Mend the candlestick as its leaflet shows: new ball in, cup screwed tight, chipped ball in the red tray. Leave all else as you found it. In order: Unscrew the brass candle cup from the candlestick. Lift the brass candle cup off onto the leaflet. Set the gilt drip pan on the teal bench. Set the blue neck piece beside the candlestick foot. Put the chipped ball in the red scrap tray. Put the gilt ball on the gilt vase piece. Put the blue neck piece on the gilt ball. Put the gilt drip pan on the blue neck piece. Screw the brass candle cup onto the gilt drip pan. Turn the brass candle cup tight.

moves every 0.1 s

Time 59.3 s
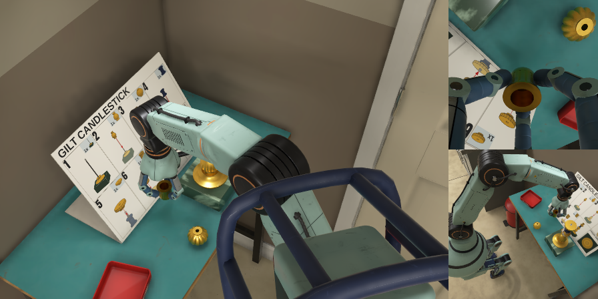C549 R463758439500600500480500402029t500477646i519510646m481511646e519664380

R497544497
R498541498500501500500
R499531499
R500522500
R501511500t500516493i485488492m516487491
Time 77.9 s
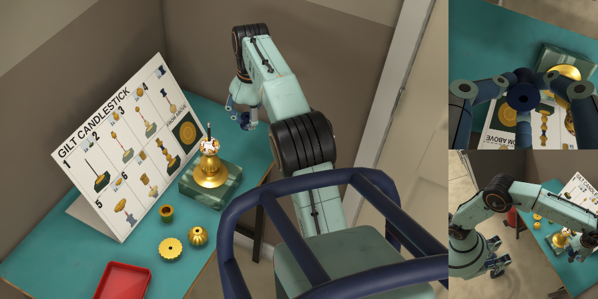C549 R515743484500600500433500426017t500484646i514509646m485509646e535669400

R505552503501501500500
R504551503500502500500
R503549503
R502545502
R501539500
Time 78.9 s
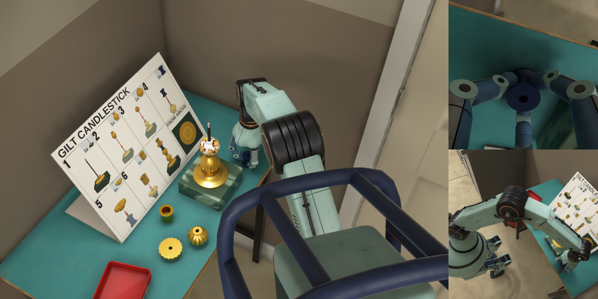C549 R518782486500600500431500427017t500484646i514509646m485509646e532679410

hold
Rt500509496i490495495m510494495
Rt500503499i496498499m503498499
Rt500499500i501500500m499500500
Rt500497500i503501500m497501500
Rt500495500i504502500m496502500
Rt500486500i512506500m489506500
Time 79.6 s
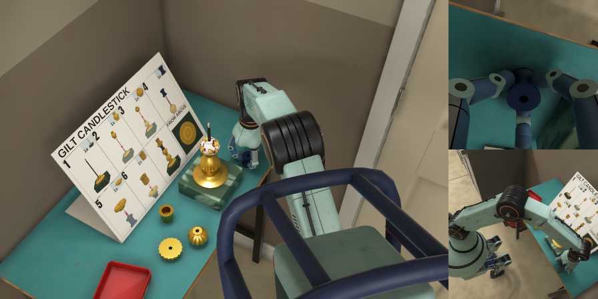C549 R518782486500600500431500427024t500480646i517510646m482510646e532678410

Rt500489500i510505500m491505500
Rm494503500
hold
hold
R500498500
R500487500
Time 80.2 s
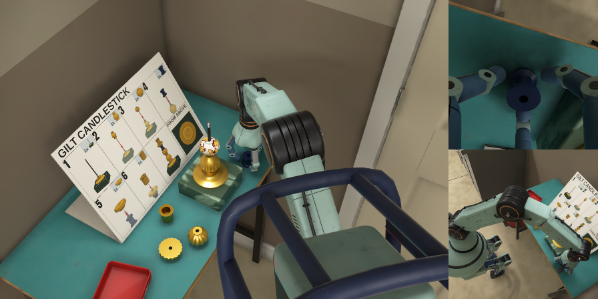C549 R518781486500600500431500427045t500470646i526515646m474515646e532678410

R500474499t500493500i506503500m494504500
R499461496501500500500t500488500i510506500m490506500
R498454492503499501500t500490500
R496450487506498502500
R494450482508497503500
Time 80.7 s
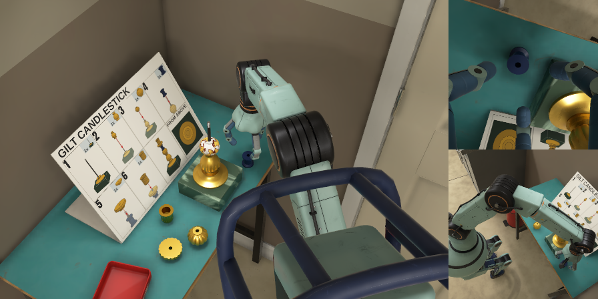C549 R517760483498600505432503427066t500458646i536521646m465520646e534668399

R493451479509497503500
R492451478509497503500
R492452479509497503500
R491453478509497503500
R487456475509497503500
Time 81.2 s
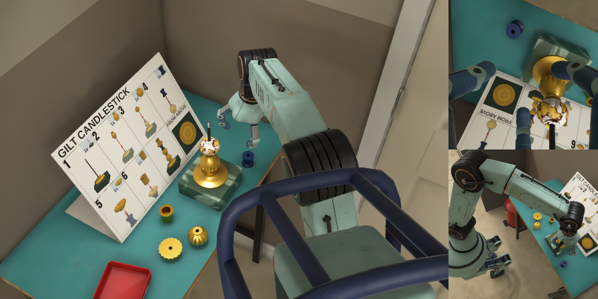C549 R512733471491597523436512424068t500458646i536521646m464521646e538654374

R482461471510496504500
R476473469511493505500
R474485470511491505500
R477493476509491504500
R484498483506494503500
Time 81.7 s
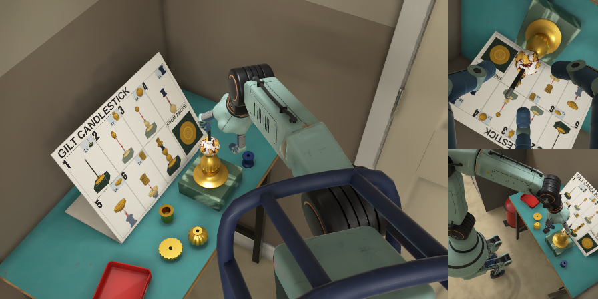C549 R500720456479589540445523420068t500458646i536521646m464521646e544648351

R491500491502497502500
hold
hold
hold
R498508504
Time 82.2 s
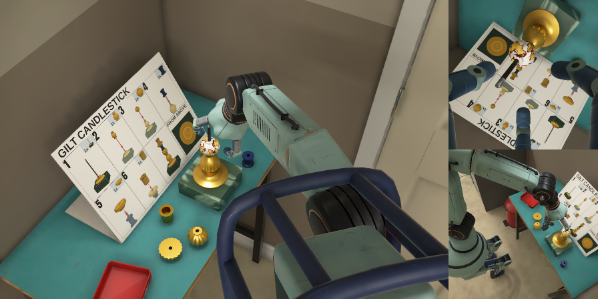C549 R498719454477588541446523419068t500458646i536521646m464521646e545648349

R495517508
R494524511
R494526513
R493528513
R493528513
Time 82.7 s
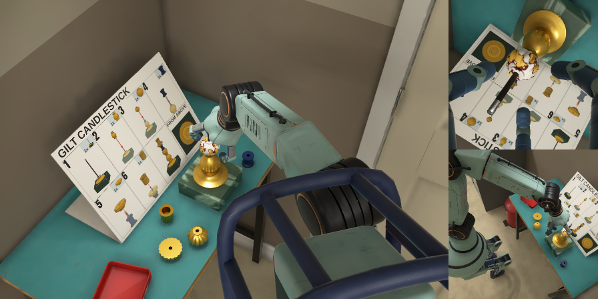C549 R494732460477588540447523419068t500458646i536521646m464521646e541649358

R493527512
R494524510
R495519508
R497512506
R499505503
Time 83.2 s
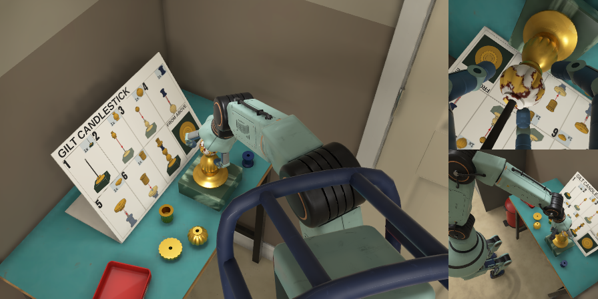C549 R491743465477588540446523419068t500458646i536521646m464521646e537652366

R500502501
hold
Rt500505500i496498500m504498500
hold
Rt500505500i496498500m504498500
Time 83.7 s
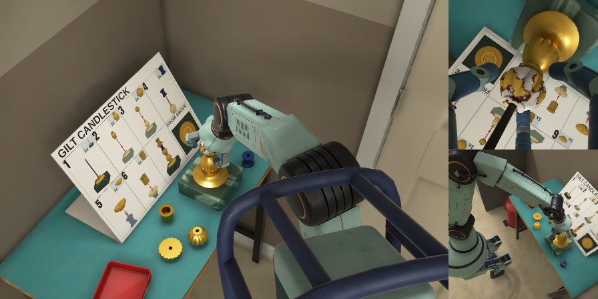C549 R491744465477588541446523419061t500462646i533520646m467519646e537652367

Rt500505500i496498500m504498500
Rt500505500i496498500m504498500
Rt500505500i496497500m504498500
Rt500505500i496497500m504498500
Rt500499500i496498500m504498500
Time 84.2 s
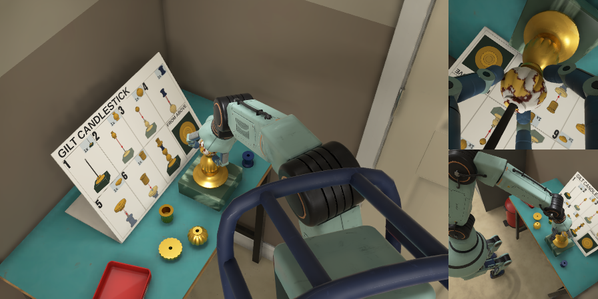C549 R491744465477588541446523419049t500468647i528516646m471517647e537652367

Rt500499500i496498500m499500500
Ri496498500
Rt500501500i500499500m500499500
Rt500506498i495497498m507496498
Rt500511497i489494496m513492496
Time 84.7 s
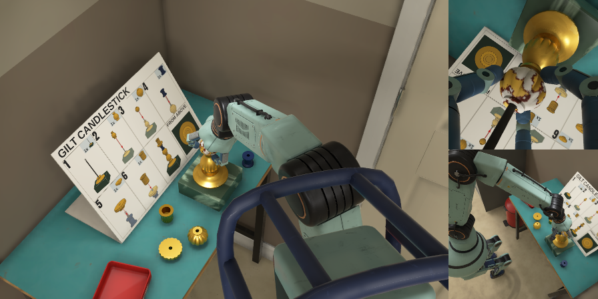C549 R491744465477588541446523419047t500468646i525514646m472517646e537652367

Rt500513496i485492494m517491494
Rm515491494
Ri486492494
hold
hold
R500488500
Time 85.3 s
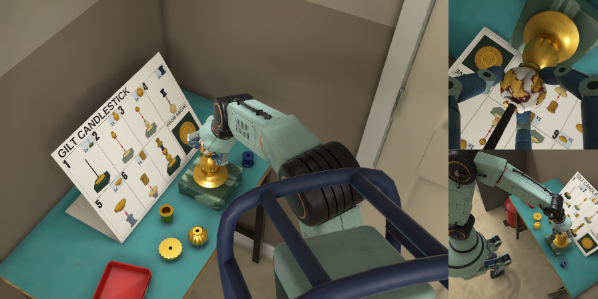C549 R491744465477588541446523419045t500469646i525514646m473516646e537652367

R500475500
R500466499
R500461500
R500459500
R499459499
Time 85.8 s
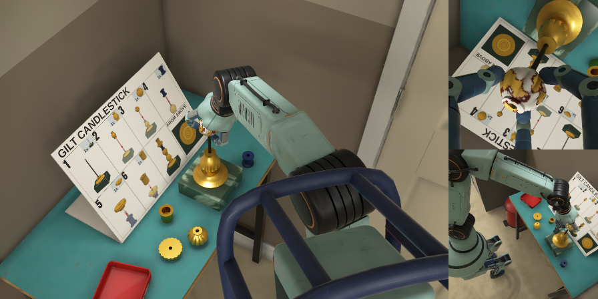C549 R491723465477588541446523419045t500469646i525514646m473516646e540650361

R498461496500499500500
R495465490500497499500
R487478474499494499500
R480492461499490498500
R478499455498488498500
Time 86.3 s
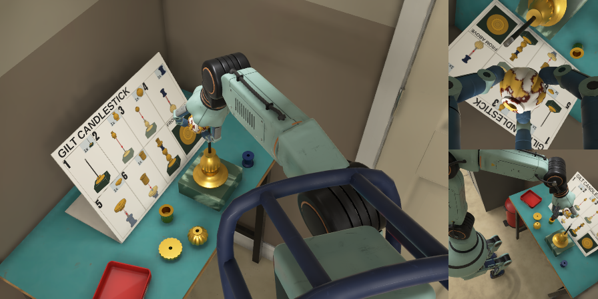C549 R485711452474589537457524413045t500468646i524514646m473516646e543649354

R477500454498488498500
R477501454498488498500
R477503455498489498500
R475507456498488498500
R474511457497487498500
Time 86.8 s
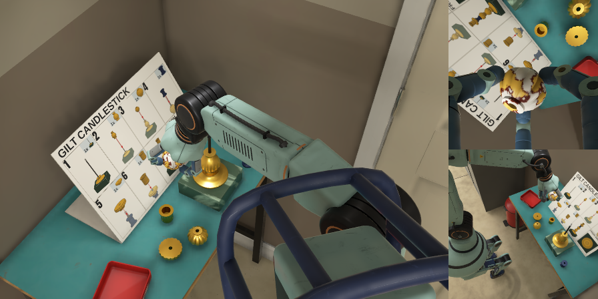C549 R472713427471591529478523405045t500468646i524514646m473516646e550647346

R473517459497488499500
R472522463498488499500
R472527466498488498500
R472531469498488498500
R472533470497488499500
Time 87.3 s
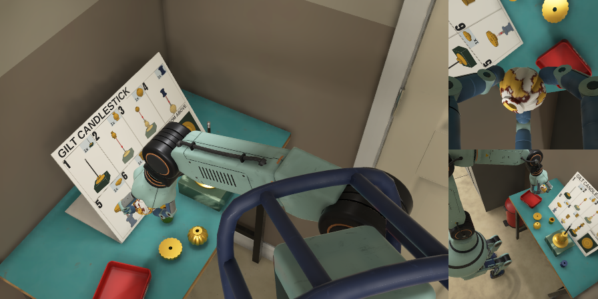C549 R457727407469593520500521402045t500468646i524514646m473516646e549647350

R473533472497489499500
R473534472498489499500i486494495m514491495
R472535472498489498500
R472536472498489498500
R474537474498489499500
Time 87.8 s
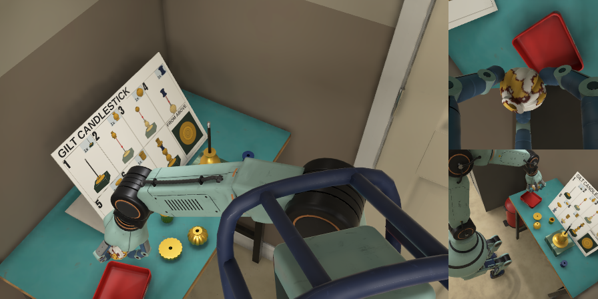C549 R442746391470595510521517404045t500469646i524514646m472516646e537650356

R480539480498491500500
R486541485499494500500
R492534492
R496524497
R499513499
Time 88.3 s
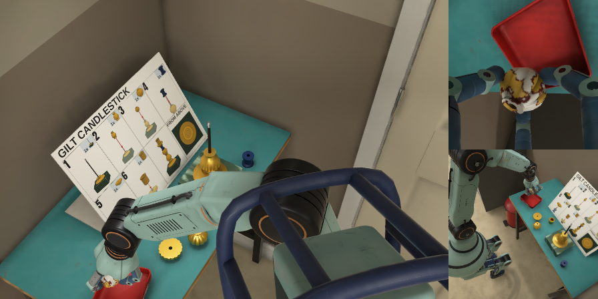C549 R437763385470595507528516405045t500469646i524514646m472516646e525654359

hold
hold
hold
R500510507
R500521512
R500527509499499500500
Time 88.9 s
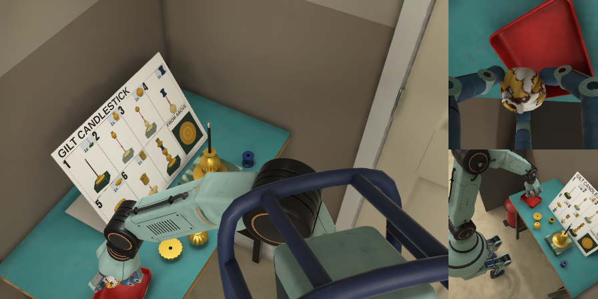C549 R437768387470595507528516405045t500469646i524514646m472516646e522656361

R500529504i487492495m516491494
R501523501
R500515500t500509497i490494496m512493496
R500507500t500503499i496498499m504498499
Rt500499500i501501500m499500500
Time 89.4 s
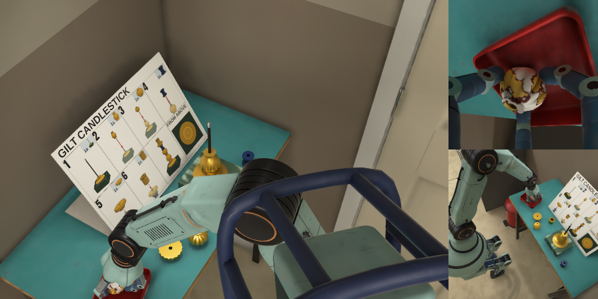C549 R437779388470595506529515405046t500468646i525514646m472516646e516660363

Rt500497500i502502500m497501500
Rt500496500i503502500m496502500
hold
Ri504502500m499501500
Ri503502500
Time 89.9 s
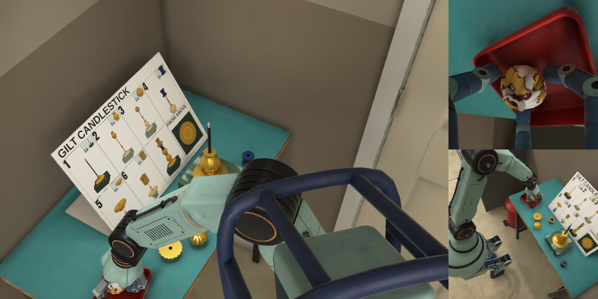C549 R437778388470595506529515405055t500464646i528517646m468518647e516659363

hold
hold
hold
R503489499i501500500
R507477499
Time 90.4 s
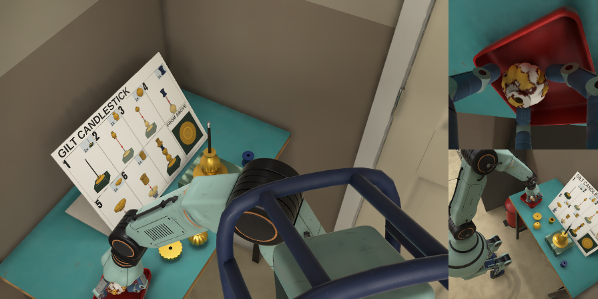C549 R437777388470595506529515405056t500464646i531518646m468519647e518659363

R512466499
R516461501500501500500t500497500i503502500m497501500
R521468507500507499500
R526479512499512499500t500497500i503502500
R529487517498515499500m499501500
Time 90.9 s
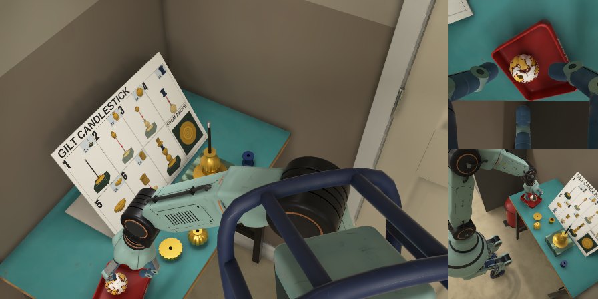C549 R447760391470595508520515403062t500461646i534520646m466519647e533652358

R532492520498517499500
R533495521498518500500
R534497521498518499500
R534497521498517499500
R533496521499517499500
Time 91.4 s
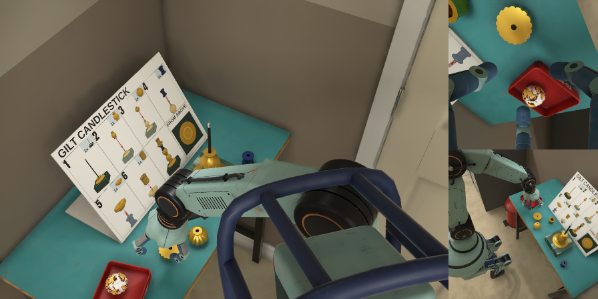C549 R465757403474596513487510401064t500460646i535520646m466520647e542649354

R534496521499518499500
R533496521498518499500
R531498521498517499500
R528501520499516499500
R523510518499514499500
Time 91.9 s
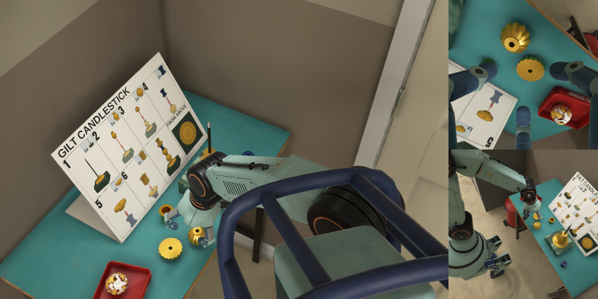C549 R483755415479596517456507410064t500460646i535520646m466520647e546648350

R516519516499510499500
R507522512500505499500
R501518507
R500511503
hold
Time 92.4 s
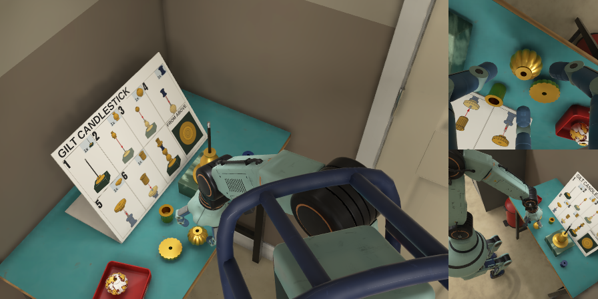C549 R487765420482597518448506415064t500460646i535520646m466520647e541649356

hold
hold
R497510500
R494520500
R493526502500499500500
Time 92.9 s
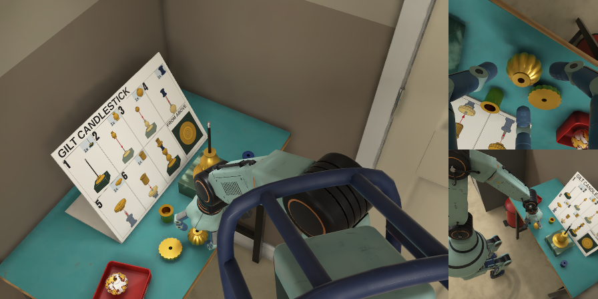C549 R485770421482597518448507415064t500460646i535520646m466520647e538650359

R493528504
R495523504
R497516503
R499507502
hold
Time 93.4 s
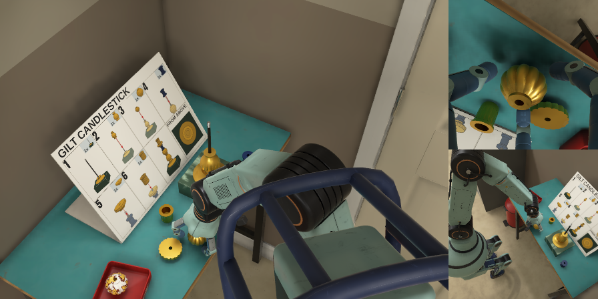C549 R484779422482597518449507414064t500460646i535520646m466520647e532654366

R500500500
Rt500505500i496498500m504497500
hold
Rt500505500i496498500m504498500
Rt500505500i496498500m504498500
Rt500505500i496498500m504498500
